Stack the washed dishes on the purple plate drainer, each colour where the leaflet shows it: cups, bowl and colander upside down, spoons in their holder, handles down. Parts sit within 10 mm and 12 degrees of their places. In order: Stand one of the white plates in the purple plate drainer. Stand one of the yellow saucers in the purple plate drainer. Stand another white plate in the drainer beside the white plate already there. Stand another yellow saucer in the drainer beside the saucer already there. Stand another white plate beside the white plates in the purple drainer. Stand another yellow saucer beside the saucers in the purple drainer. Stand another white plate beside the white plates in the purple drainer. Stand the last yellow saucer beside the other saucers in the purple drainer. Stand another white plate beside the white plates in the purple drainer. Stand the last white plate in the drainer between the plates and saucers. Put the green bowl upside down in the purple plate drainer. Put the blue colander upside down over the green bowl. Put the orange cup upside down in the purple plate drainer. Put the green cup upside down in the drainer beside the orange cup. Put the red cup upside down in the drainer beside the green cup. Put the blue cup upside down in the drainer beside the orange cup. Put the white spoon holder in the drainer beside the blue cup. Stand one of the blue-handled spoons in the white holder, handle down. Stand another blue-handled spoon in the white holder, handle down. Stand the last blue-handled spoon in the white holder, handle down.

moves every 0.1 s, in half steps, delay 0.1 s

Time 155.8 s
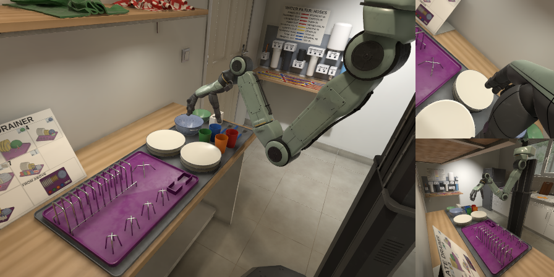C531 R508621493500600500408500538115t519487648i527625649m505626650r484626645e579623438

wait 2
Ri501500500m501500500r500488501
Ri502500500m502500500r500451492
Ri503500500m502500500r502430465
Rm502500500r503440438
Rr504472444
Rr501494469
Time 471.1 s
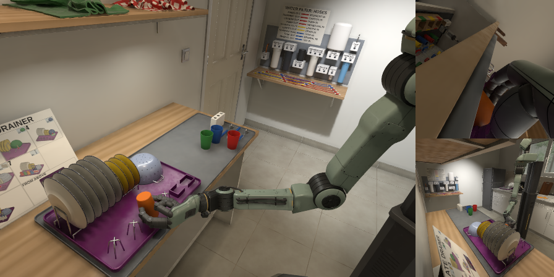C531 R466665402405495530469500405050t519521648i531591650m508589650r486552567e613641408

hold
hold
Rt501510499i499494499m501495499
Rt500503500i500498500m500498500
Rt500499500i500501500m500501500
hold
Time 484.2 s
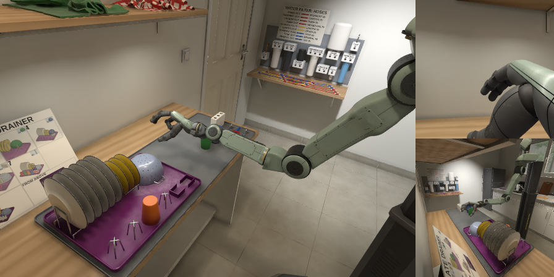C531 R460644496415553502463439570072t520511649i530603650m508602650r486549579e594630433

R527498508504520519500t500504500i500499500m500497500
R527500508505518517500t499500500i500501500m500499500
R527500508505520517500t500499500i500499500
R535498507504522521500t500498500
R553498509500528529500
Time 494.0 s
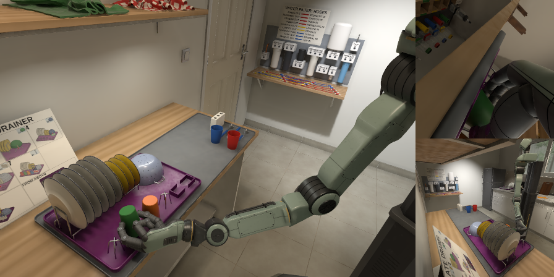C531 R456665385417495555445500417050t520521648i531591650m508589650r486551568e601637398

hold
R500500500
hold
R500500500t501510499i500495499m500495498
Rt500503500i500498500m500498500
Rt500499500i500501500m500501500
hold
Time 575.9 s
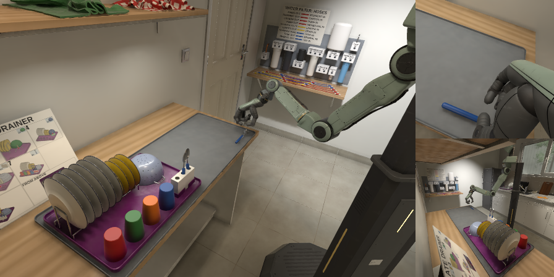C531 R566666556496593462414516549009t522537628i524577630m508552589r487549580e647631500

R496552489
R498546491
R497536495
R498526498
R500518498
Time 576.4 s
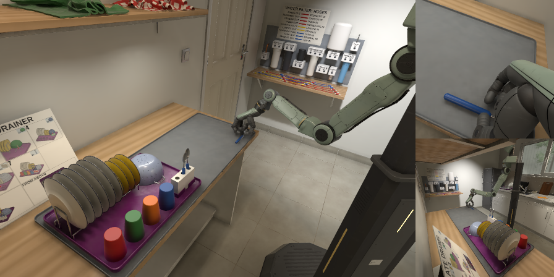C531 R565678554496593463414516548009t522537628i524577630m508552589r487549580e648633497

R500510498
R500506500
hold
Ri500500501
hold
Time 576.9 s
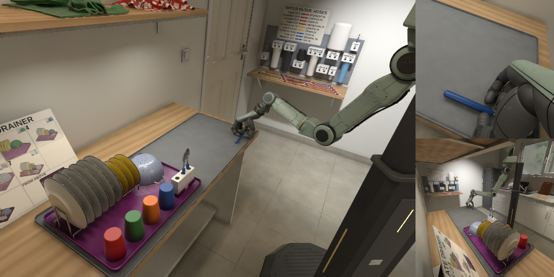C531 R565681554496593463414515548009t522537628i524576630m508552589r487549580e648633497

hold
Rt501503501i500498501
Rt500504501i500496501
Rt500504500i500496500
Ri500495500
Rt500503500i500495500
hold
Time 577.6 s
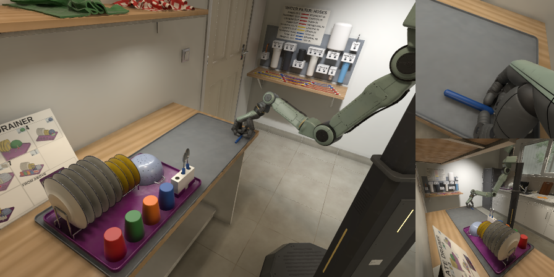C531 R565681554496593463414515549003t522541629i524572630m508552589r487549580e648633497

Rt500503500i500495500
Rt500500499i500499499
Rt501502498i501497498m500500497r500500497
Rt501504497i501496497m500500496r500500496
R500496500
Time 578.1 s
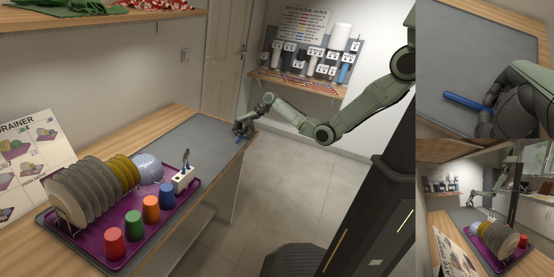C531 R565681554496593463414515548000t522541629i525568630m508552589r487549579e648633497

R500490500t501505498m500500496r500500497
R500482500t500503499i500497499m500500496r500500497
R500470500500502500500t500501500i500498500m500500496r500500497
R500462500m500500497r500501497
R500458500
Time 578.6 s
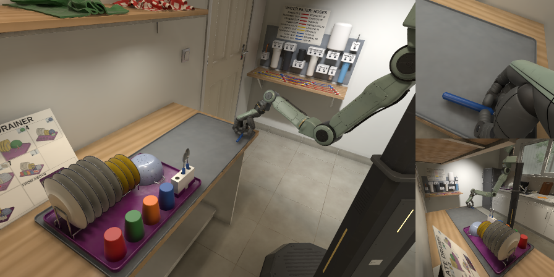C531 R565677554496593463414515549000t522542628i524568630m508552582r487549573e648633497

R497458493500496498500r500501500
R490460480505494497500t500502499m500500501
R479464455513488495500i500497498
R466470424520480492500t501503499i501497498m500501499r500500499
R457474401526476491500i501496498m500501498r500501498
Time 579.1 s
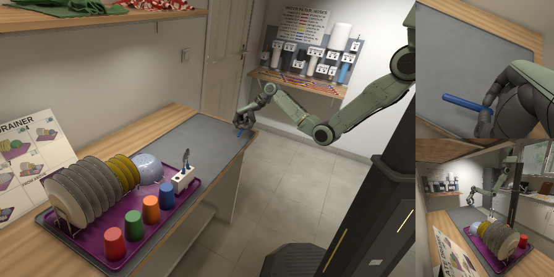C531 R563666549499595468412515546000t522542628i524568631m508552581r487550572e646633495

R453474390530474492500t501504498m500500497r500501497
R454476385532472492500m500500497r500501497
R454476387532472494500m500501497
R454476387531474498500t500505498i501495497r500501498
R454474387533474500500
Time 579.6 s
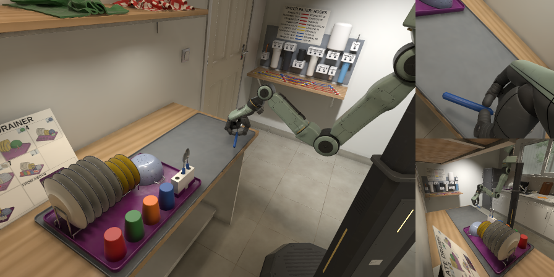C531 R550660520511599499404511527000t523542628i525568631m508553577r487551569e642636480

R454474385532474502500
R454474387530476504500
R455474389529476508500t500504499i500495498
R455474389531476510500t500505498
R455474391531476510500t500504499
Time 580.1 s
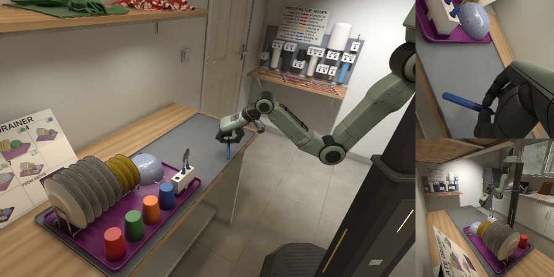C531 R537652490504595532400503505000t522542628i525568631m508554576r487552567e639637465

R451474390528476512500i501496498
R448476394528476514500t500502499i500497498m500499501r500499501
R446476395529476516500m500499503r500499503
R443478399529476518500m500499504r500498504
R438478404529476518500i501497498
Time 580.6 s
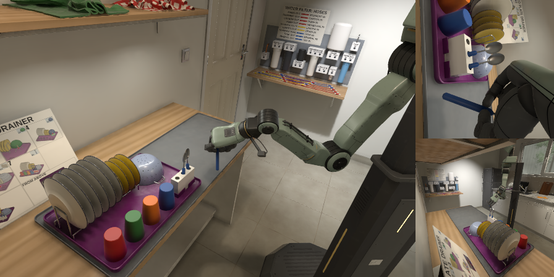C531 R522644461484580557402493482000t522542629i524568631m508553577r487551569e636635452

R428480412531476517500t501504499i501496498m500500501r500500501
R417484424533476517500m500500499r500501499
R410488441538476516500t501505498i501495497m500501497r500501498
R408494461540478512500t500505498r500501497
R421498478535482509500m500501497
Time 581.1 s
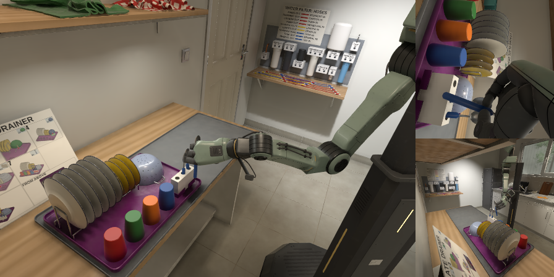C531 R499638439459554574410490458000t523542629i525568631m508553579r487551570e626629441

R444500493525486505500
R469500502516490503500
R489500506
Rt500504498r500500499
Rt500502499i500497498m500500501r499500500
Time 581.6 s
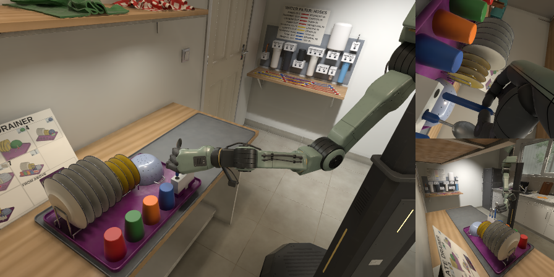C531 R485637435449535579415496447000t522542629i525568631m508554576r487551568e619623438

Rm500499503r500499502
Rm500499504r500499503
R500500502m500499504r500499504
R499500504
hold
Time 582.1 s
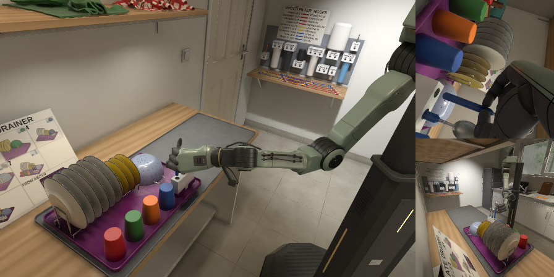C531 R485637436449535578415496447000t522542629i524568631m508553580r486550571e619624439

hold
hold
R500502500
R502504498
R502508498
R502514498
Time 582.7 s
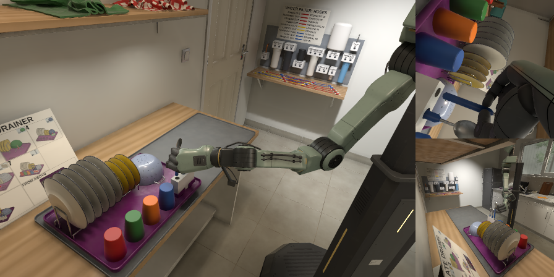C531 R485637436449535579415496447000t522542629i524568631m508553581r486550572e619624439

R500516500
R500516500
R500514500
R502514500
R502510500
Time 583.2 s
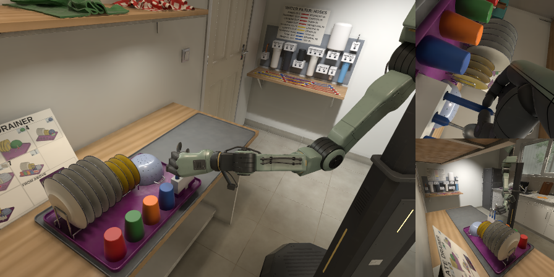C531 R485641436449535579415496447000t522542629i524568631m508553581r486550572e620624439

R500506500
hold
hold
hold
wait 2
R502500498
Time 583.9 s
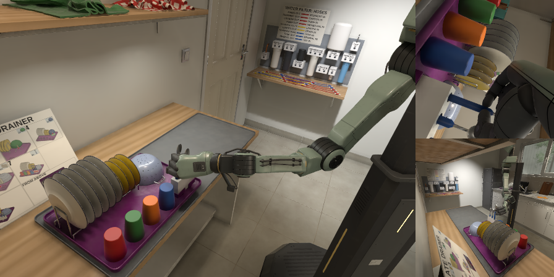C531 R485643436449535579415496447000t522542629i524568631m508553581r486550572e620624439

hold
hold
R500498500
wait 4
R500506500
R500514500
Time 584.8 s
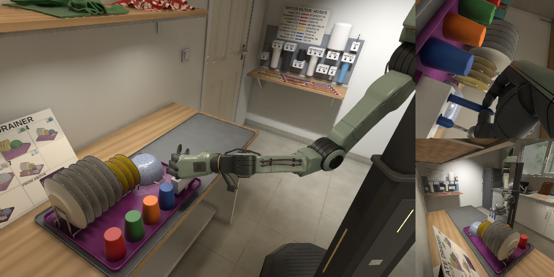C531 R485643436449535579415496447000t522542629i524568631m508553581r486550572e620624439

R500524500
R500534500
R502536500
R502536500
R500530500500500498500
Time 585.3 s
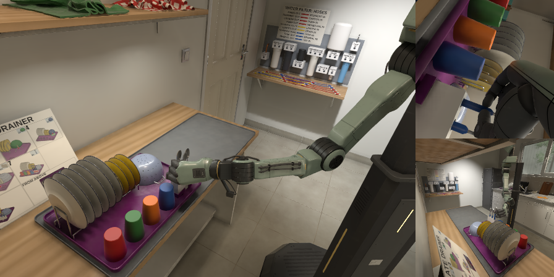C531 R485650436449535579415496447000t522542629i524568631m508553581r486550572e620624439

R500520500
R500512500
hold
R500500500
hold
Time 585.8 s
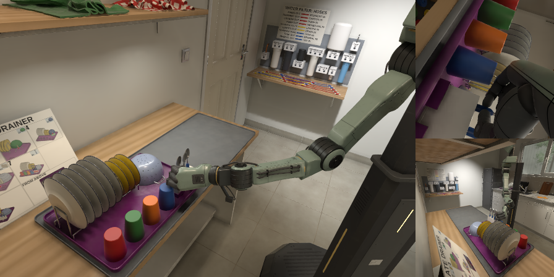C531 R485655436450536579415497447000t522542629i524568631m508553581r486550572e619624439

hold
Rt500501500i500499499
Rt500501500i500499500
R502500500t500499500i500501500
hold
Rt500498500i500501500
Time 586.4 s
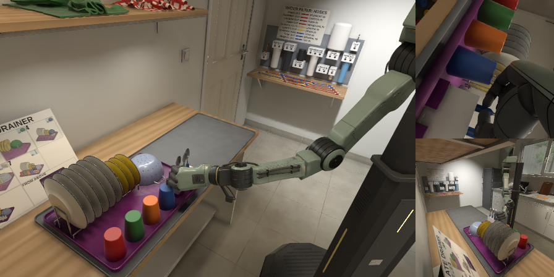C531 R486656436450536579415497447000t522541629i524568631m508553581r486550572e619624439

Rt500497500i499504500m500500502r500499502
Rt500494500i499507500m500499505r500499504
R500500500t500496500m500499506r500499505
Rt500498500m499500506r500499505
hold
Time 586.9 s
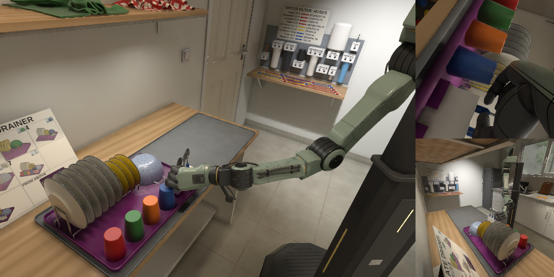C531 R486656436450536579415497447008t522536629i524575631m508552586r486549577e619624439

R500498498
R503498495m500500501r500500501
R508498489
R511498484
R515494477500502502500
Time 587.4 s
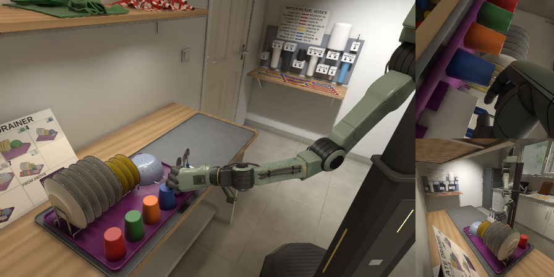C531 R487655434450536579415497447009t522536629i523576631m508552589r486548579e620624438

R521488468
R524484462
R524480460
R521480466
R515486477
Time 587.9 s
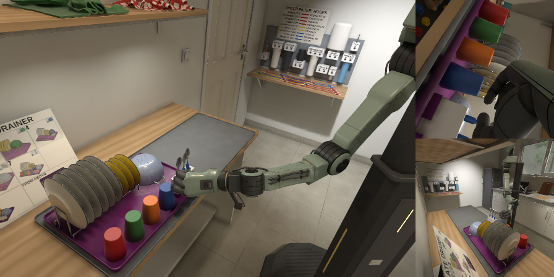C531 R492651424450535579415496448009t522536629i523576631m508552589r486548579e623625435

R509492487
R503496495
R500498498
hold
hold
R512492502491504502500t500497500i499504500
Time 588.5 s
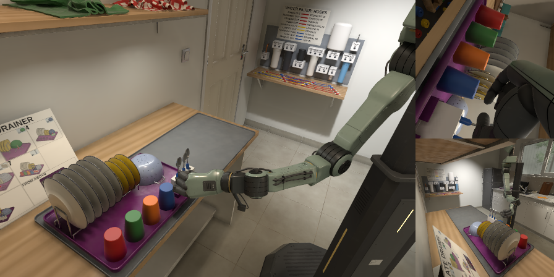C531 R494650422450535579415496448009t522536629i523576631m508552589r486548579e624625434

R525480507478508506500t500493501i499507499
R543466511462514509500t500490501i499510499
R558456514449520510500t500490501i499510500
R567452514443522509500t497489505i498511506
R569452512441520508500t496489511i498507509
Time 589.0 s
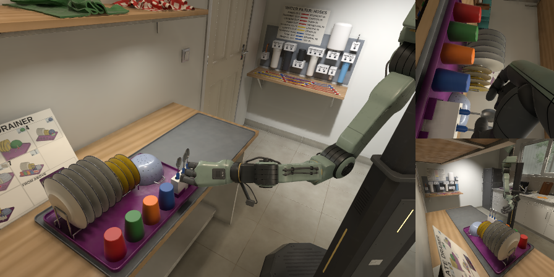C531 R503643423455553571411478460023t522527630i522586630m508552589r486548579e631630437

R571450512439520508500t497489515i498510515
R575448513438520506500t500493512i499504511
R579448514438520504500
R581446512436518503500t501498503i500502503
R574450509443514501500t500499501
